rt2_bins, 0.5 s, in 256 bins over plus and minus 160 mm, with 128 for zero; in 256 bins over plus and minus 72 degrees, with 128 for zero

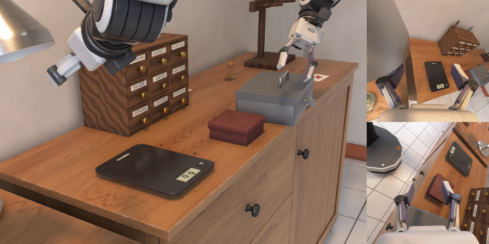R 521 -330 172, -3 73 -68, 77 46 45, 60. L 650 263 308, 80 -42 -44, -24 -89 40, 96. Camera 147 761 468, 51 -78 -36, -84 -54 -2

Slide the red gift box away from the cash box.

0 173 166 104 139 150 73 96 128 128 128 128 128 128 0
